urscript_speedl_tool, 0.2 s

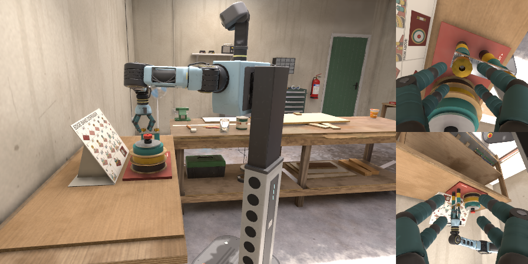R 125 155 1602, -46 74 -49, 73 -1 -69, 46, tips 19 -31 131, 19 31 131, -19 30 131, -19 -31 131. L -287 320 1247, 1 100 0, 89 -1 45, 41, tips 19 28 131, 19 -29 131, -19 -27 131, -19 28 131. Base. Camera 1322, 0 26 97, 100 -2 0

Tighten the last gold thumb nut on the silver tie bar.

speedl(in_tool([0.000, 0.000, 0.000, 0.00, 0.00, 0.00]), a=5) # right
rq_move(150) # right
set_thumb([0.000, 0.000, 0.000]) # right
set_index([0.000, 0.000, 0.000]) # right
set_middle([0.000, 0.000, 0.000]) # right
set_ring([0.000, 0.000, 0.000]) # right
speedl(in_tool([0.008, 0.037, 0.001, 0.00, 0.01, -2.02]), a=5) # left
rq_move(162) # left
set_thumb([0.000, 0.000, 0.000]) # left
set_index([0.000, 0.000, 0.000]) # left
set_middle([0.000, 0.000, 0.000]) # left
set_ring([0.000, 0.000, 0.000]) # left
set_base([0.000, 0.000, 0.00])
